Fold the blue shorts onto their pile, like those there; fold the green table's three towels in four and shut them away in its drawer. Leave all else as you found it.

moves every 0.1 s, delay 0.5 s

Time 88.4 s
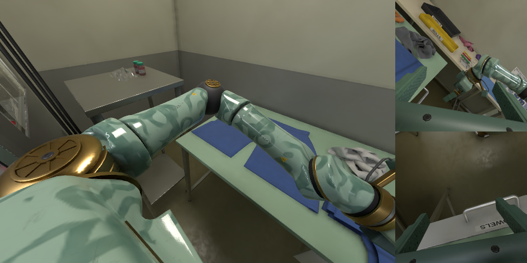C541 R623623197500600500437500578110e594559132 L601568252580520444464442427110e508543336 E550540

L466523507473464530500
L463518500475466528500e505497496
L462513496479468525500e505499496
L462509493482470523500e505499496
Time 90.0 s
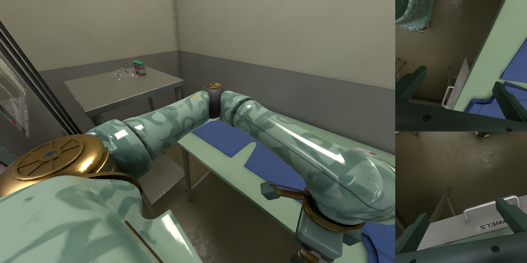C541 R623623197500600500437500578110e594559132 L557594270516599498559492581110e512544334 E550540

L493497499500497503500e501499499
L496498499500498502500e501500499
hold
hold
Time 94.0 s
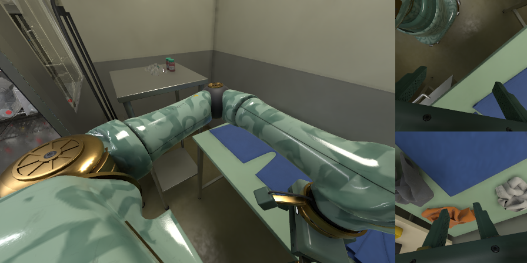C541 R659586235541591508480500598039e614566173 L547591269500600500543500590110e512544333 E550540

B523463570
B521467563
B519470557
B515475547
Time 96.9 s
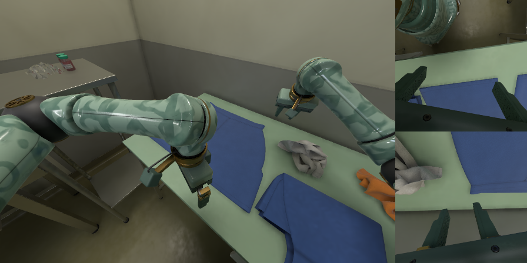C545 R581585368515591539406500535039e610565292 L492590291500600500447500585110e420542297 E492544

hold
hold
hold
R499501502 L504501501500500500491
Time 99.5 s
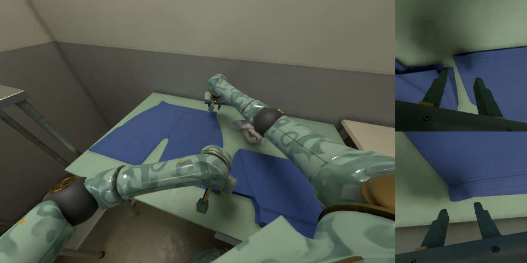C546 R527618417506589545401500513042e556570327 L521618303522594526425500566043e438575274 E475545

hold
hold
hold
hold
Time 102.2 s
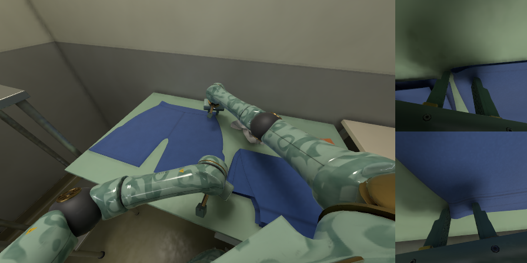C546 R526627416506589545401500513036e554572326 L520627303523594526425500566036e438581271 E475545

R500500500500500500493 L501501499499500500493
hold
hold
hold
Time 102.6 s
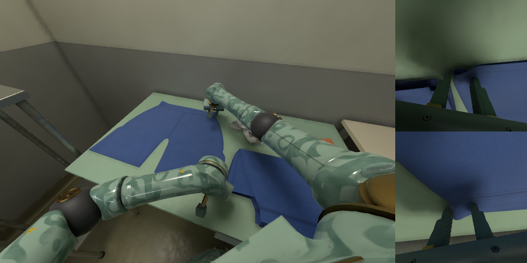C546 R526627416506589545401500513031e554573326 L520627303522594526425499566031e437581271 E475545

R500500500500500500494 L500501499500500500494
hold
hold
hold
R500500500500500500493 L500502499499500499493
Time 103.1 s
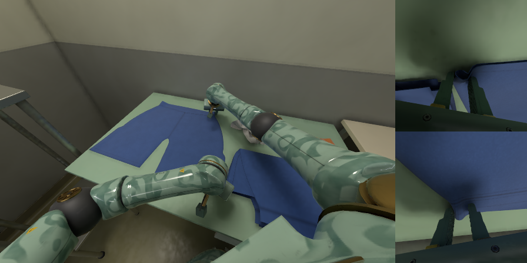C546 R526627416506589545401500513024e554573326 L520627303522594526425499566024e438581271 E475545

hold
hold
hold
R500501500500500500496 L501502499500500501495
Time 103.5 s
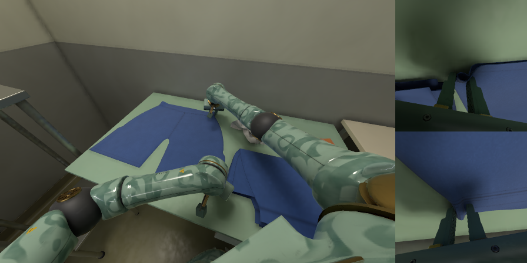C546 R526627416506589545401500513018e554572326 L520627303522594526425499566018e438581271 E475545

hold
L500502499
hold
hold
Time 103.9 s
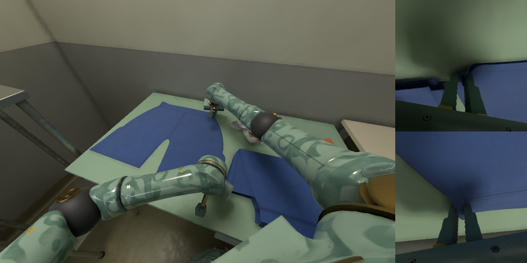C546 R526627416506589545401500513012e554572326 L520627303523594526425500566012e437581271 E475545

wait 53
R499495500 L499495500
R498490501 L497488500
R498486501 L496484500499500500495
R497486500 L496482500
R497486501 L497482500
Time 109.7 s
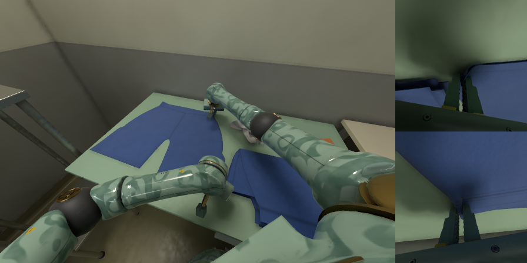C546 R526627416506589545401500513008e554572326 L520627303522594526425499566006e438581271 E475545

R497487501 L498484500
R498491501 L498490500
hold
hold
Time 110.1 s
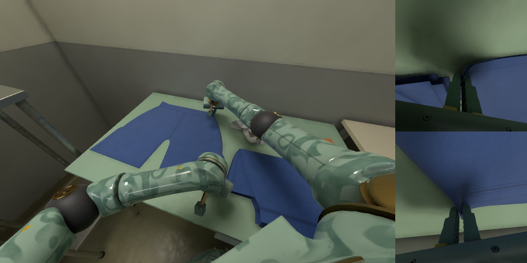C546 R526624416506589545401500513008e554571326 L519623303522594526425499567003e437579272 E475545

hold
hold
hold
hold
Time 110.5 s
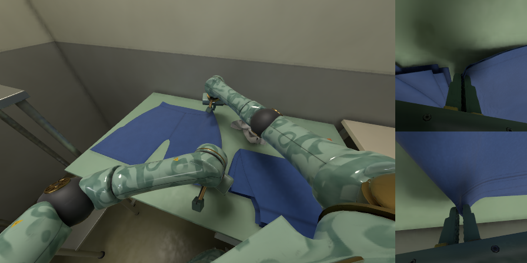C546 R524619417505589545401500513008e554570327 L518617303522594526425500567003e435575274 E475545

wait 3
R498494500 L494487501
R495490501 L488475503
R493487502 L485470504
R494488502 L484471505500499500500
R494489502 L484472505
R494490502 L484474505e487485501
R494490502 L483475505
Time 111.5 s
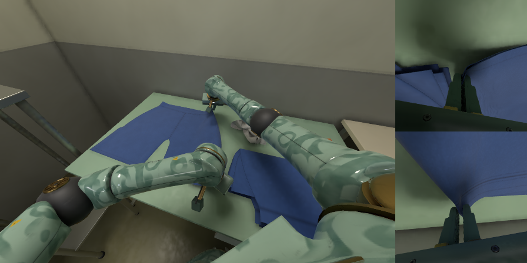C546 R524618417506589545401500513008e553569327 L517615304522594526425500567003e434574274 E475545

R495491501 L482476505
R495492501 L482477506501499499500
R495492502 L482478506502497498500
R495493502 L481479506502496498500
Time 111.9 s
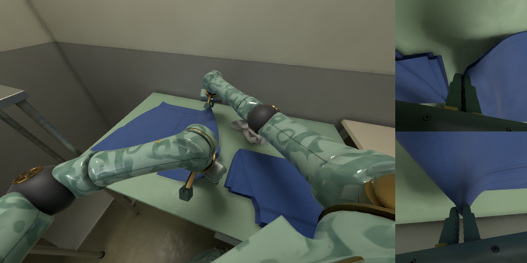C546 R521614418505589545401500513008e550566328 L511603306522594526425500566003e428565276 E475545

R495493501 L481480506502496499500
R495493501 L480480506503495499500
R495493501 L480481506503495498500e484493494
R495494501 L479481506502496498500e484495493
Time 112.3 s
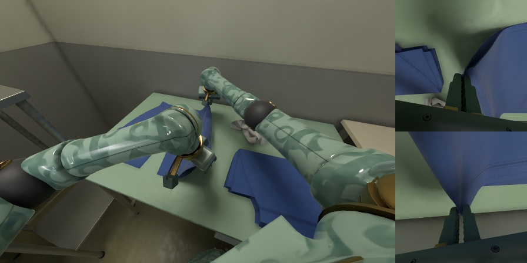C546 R519610419505589545401500513008e547563328 L503593309523594527425500566003e422559276 E475545

R495495501 L478482507502496498500
R496495501 L478483507503496498500
R496495501 L477484506503496498500
R496496501 L477485507502496499500
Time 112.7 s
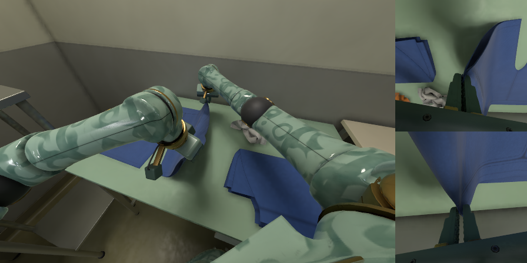C546 R517608419505589545401500513008e544560329 L495585311524592531421499561003e415554275 E475545

R496496501 L478486507502496499500
R498497501 L486491504501497499500
hold
hold
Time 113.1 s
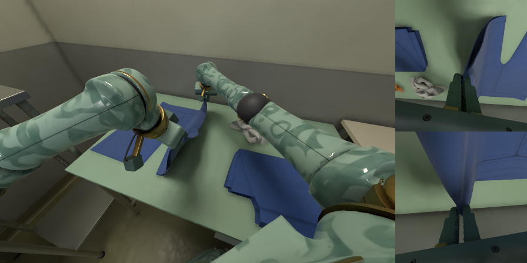C546 R515606420505589545401500513008e540557329 L485576315525590537417500556003e406552270 E475545

hold
hold
hold
hold
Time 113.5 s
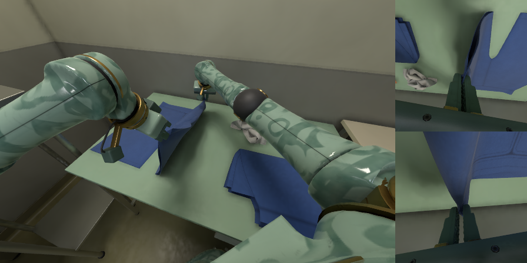C546 R513605421505589545401499513008e537554329 L477572318525588540415501552003e402550268 E475545

hold
B502501501
B505503502
B508505504
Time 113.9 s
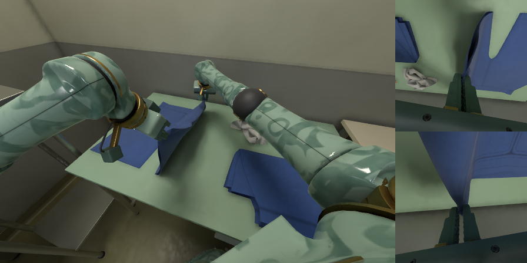C546 R513605421505589545401500513008e537554329 L477572318525588540414500552003e402550268 E475545

R499500500500500499500 B510507505
B513509506
B515510507
B517511509
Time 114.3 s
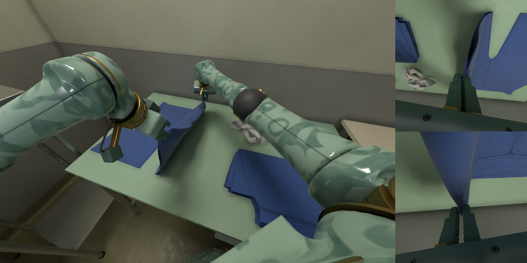C546 R513604421505589545401499513008e537554329 L477572318525588540414500552003e402550268 E475545

B519512510
B521513510
B521514510
B521514510
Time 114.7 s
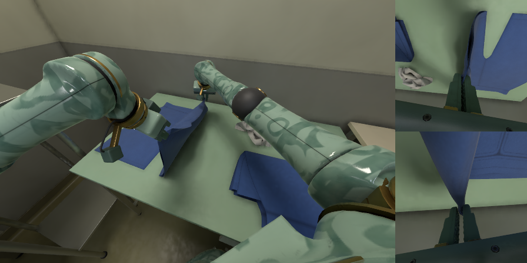C546 R513604421506589545401500513008e535554329 L477572318525588540414500552003e401550269 E475545

B521514511
B520513510
B518512509
B518512509
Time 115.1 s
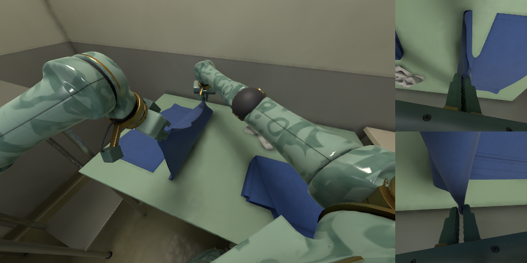C546 R513605421506589545401500513008e535554329 L477572318525588540414501552003e401550268 E475545

B516510508
B514509507
B510507505
B507505504
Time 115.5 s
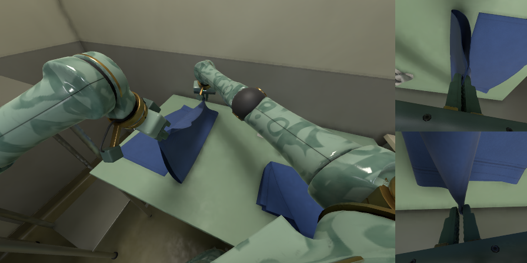C546 R513605421506589545401500513008e537554328 L477572318525588540414501552003e402550268 E475545

B505503502
hold
hold
hold
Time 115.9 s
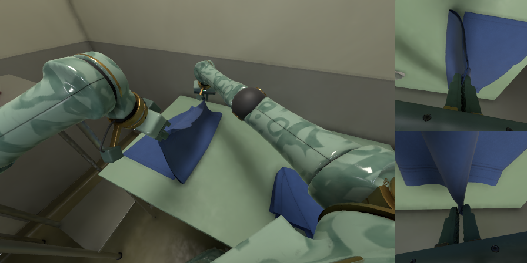C546 R513605421506589545401500513008e536554329 L477572318525588540414501552003e402550268 E475545

hold
hold
hold
hold
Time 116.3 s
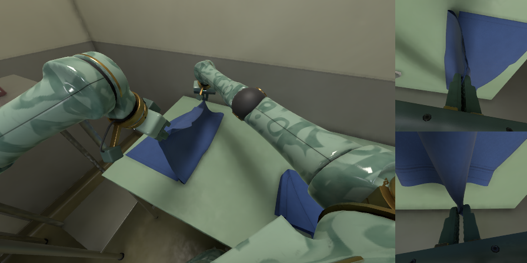C546 R513605421506589545401500513008e536554328 L477572318525588540414501552003e402550268 E475545

hold
hold
hold
hold
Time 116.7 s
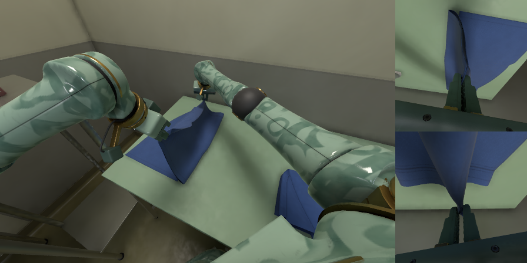C546 R513605421506589545401500513008e536554329 L477572318525588540414501552003e402550268 E475545

hold
hold
R498501500502502500500 L489505505499500502500
R496503501503503501500 L477511510497499503500
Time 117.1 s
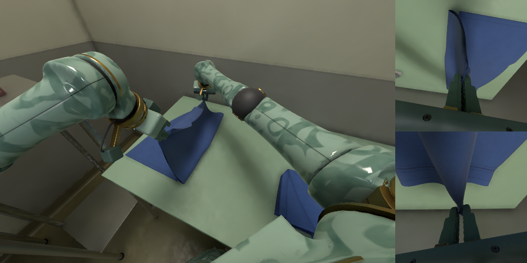C546 R513605421506589545401500513008e536554329 L477572318525588540414501552003e402550268 E475545

R494505502503503501500 L472515512497498504500
R495505502503504500500 L472515512497498504500
R495504502504504500500 L474515511497499504500
R496504502504504501500 L475515511497499504500
R496505501503504501500 L476516511497498505500
R497504501503503501500 L477516510497498505500
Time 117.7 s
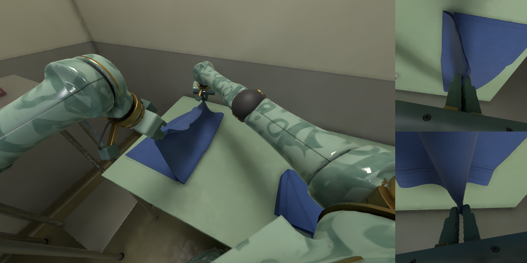C546 R512605421507588547401499515008e536555328 L473574320523590538414500552003e400551267 E475545

R498502500502502500500 L477516509497499504500
L479515508497499504500e500510498
Re497497499 L487509505e501507499
hold
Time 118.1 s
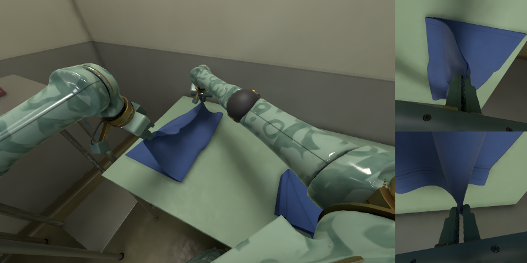C546 R510608422509586551402498522008e531554327 L460582326516593534414497550003e398555264 E475545

L500499499
hold
hold
hold
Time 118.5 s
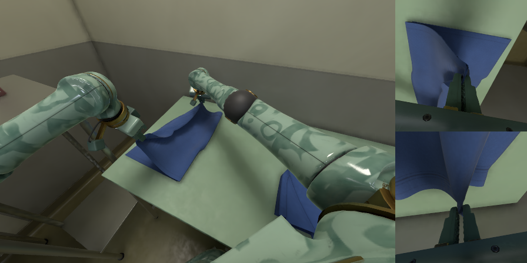C546 R509609422510585552403497524008e530554327 L452588330511595530413494549003e397557263 E475545

hold
hold
R500499500
hold
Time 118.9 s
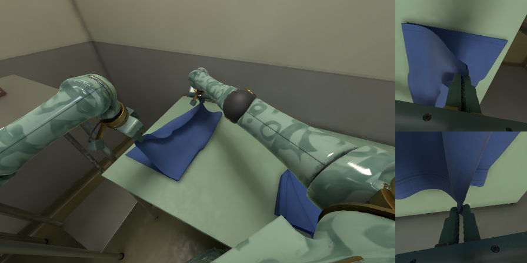C546 R509609422510585552403497524008e530554327 L451590330510595530413494549003e397558263 E475545

L498503501500499501500
L492511504499497502500
L486518506499495502500
L484520507499495502500
L484520507499495502500
L485519507499495502500
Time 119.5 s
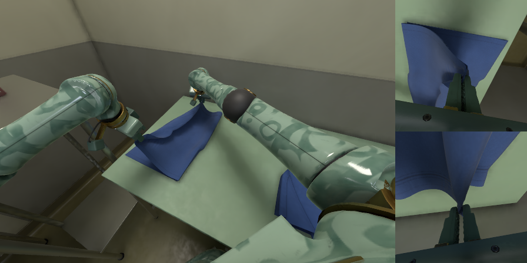C546 R509609422510585552403497524008e529553326 L451590331510595530413494549003e397558263 E475545

L484521506499494502500
L484521506499494502500
L484520507499495502500
L484520507499495502500
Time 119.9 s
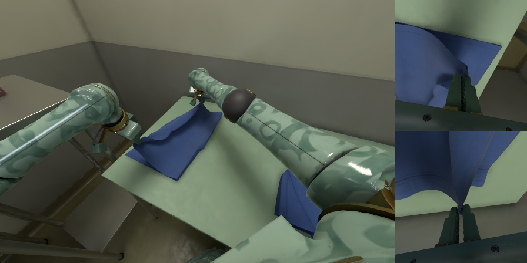C546 R509609422510585552403497524008e529553326 L444598334505596529410492543003e398562262 E475545

L486517506499495502500
L492509502
L497502500
hold
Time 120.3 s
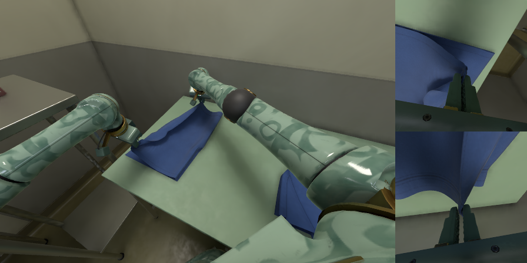C546 R509609422510585552403497524008e529553326 L439606337501596527407491536003e398565262 E475545

hold
hold
Re506505501
R501498500e513512503 L500498499
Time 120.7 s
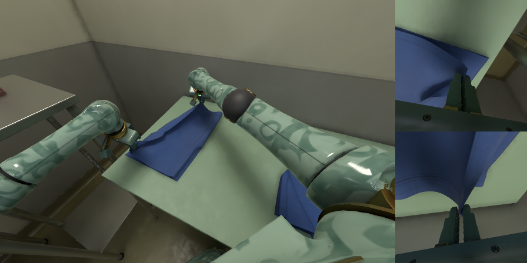C546 R509609422510585552403497524008e529553326 L434612339499596526406490532003e400567262 E475545

Re516517504
R502498500e517519506 L500497499e497504503
Re517521507 Le496506504
Re516522508 Le494507505
Re514522508 Le493507506
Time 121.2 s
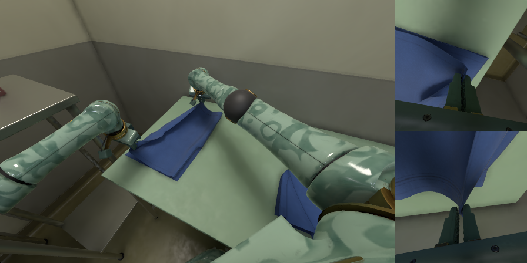C546 R509609422510585552403497524008e532555327 L434612339499596526406490532003e400567262 E475545

R501497500e512523509 Le493508507
R501497500e510523509 Le492508507
Re509523509 Le492508508
Re508522509 Le492508509
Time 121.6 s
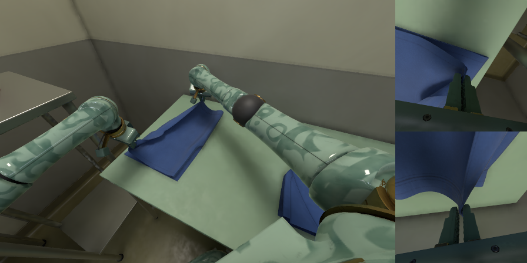C546 R510604420510585552403497524008e539559328 L435606337499596526406490532003e399565261 E475545

Re506521510 Le492508509
Re505520509 Le493507509
Re503519509 Le493506508
R502497500e502517508 L500499499e494505507
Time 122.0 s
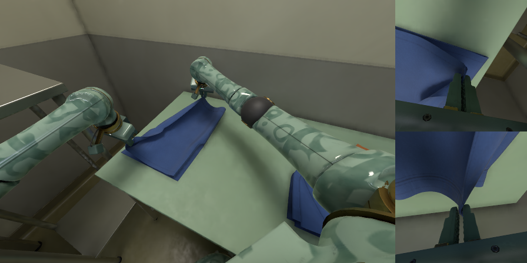C546 R512596417510585552403497524008e544559327 L437599334499596526406490532003e398561260 E475545

R502498500e502515507 L500500499e495505507
Re501512506 Le496504506
R502499500e500510505 L500500499e497503505
R501499500e500507503 Le498502503
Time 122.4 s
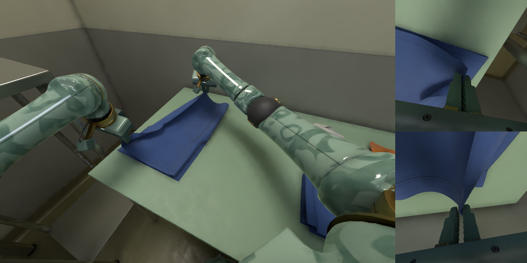C546 R514585412510585552403497524008e549560327 L439588328498596527406490532003e396554259 E475545

Re500504502
hold
hold
hold
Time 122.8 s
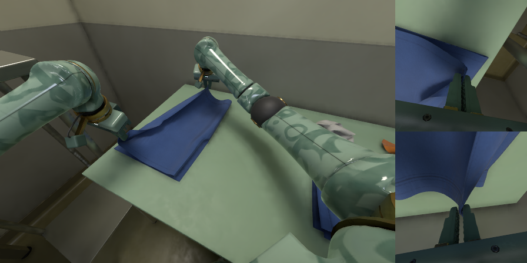C546 R515580409510585552403497524008e551559326 L440582325499596526406490532003e396550258 E475545

hold
hold
R498505502501502499500 L499507499499499499500
R494511504501504497500 L498513499499498497500
R492514505500504496500 L497515500498498496500
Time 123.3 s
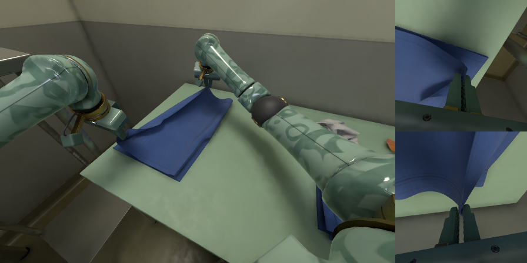C546 R516578408510585552403497524008e551559326 L441580325498596526406490532003e395549258 E475545

R491512505500504496500 L497515499498498496500
R492511504501504496500 L498513499498498496500
R493511503501504496500 L499512499498499496500
R493511504 L499511500498501496500
R493510504501501498500 L499511500499502497500
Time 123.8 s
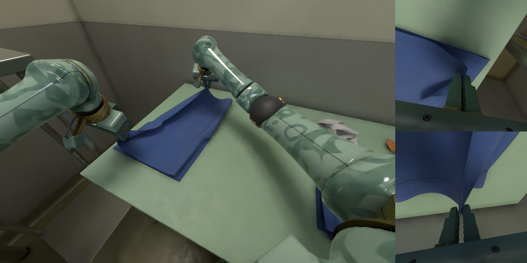C546 R514580409513584552404498526008e549559326 L440583325500597526405492531003e395551258 E475545

R493510503 L499510500499503497500
R493509503502501498500 L499509499499503497500
R493508502 L498508500499503497500
R495507502501501499500 L498507500499503497500
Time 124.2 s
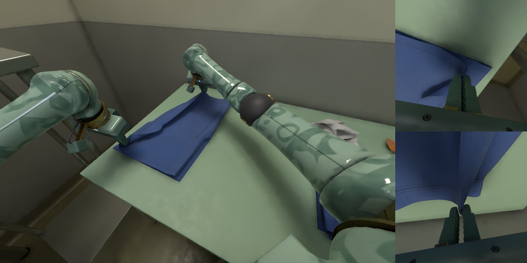C546 R511586411521584551405504532008e541556325 L440588325506597523404499529003e394555256 E475545

R497504501501500499500
hold
hold
hold
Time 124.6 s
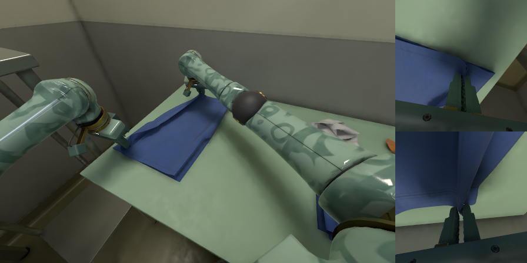C546 R508590412524582552406506534008e535554324 L439592325511597521406504533003e394559255 E475545

hold
R499499500500500500504 L499503499500500500510
R498499501500500500516 L498503500500500500519
R496498501 L497502500
